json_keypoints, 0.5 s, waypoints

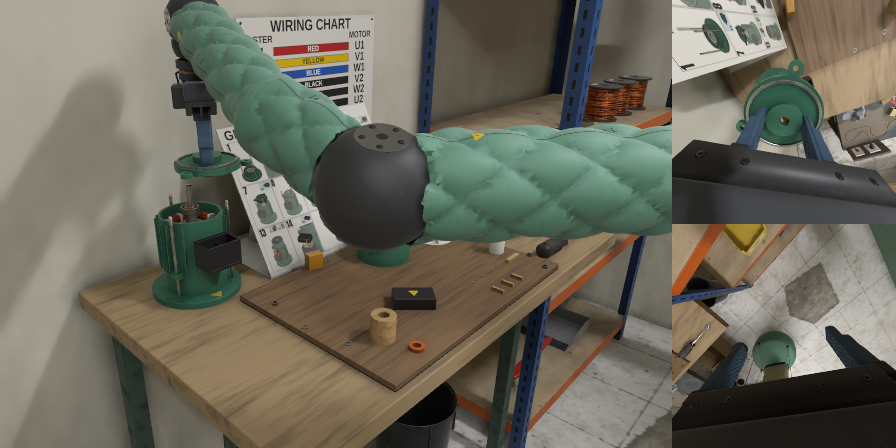R 686 -276 1133, 0 0 -100, 0 -100 0, 110. L 617 908 1057, 0 -1 -100, -100 10 0, 47. Base. Camera -301 958 1296, 89 -27 -38, -29 -96 0
{"right": {"points": [686.5, -275.9, 1253.1, 686.2, -211.2, 1133.0, 686.2, -341.2, 1133.3]}, "left": {"points": [617.2, 908.5, 1176.6, 583.0, 911.2, 1056.7, 650.2, 904.5, 1056.5]}, "base": [0.0, 0.0, 0.000]}

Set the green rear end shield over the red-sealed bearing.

{"right": {"points": [686.1, -276.2, 1253.2, 685.9, -211.3, 1133.1, 686.0, -341.3, 1133.2]}, "left": {"points": [630.8, 945.1, 1156.6, 601.3, 946.3, 1036.8, 658.7, 944.9, 1036.4]}}
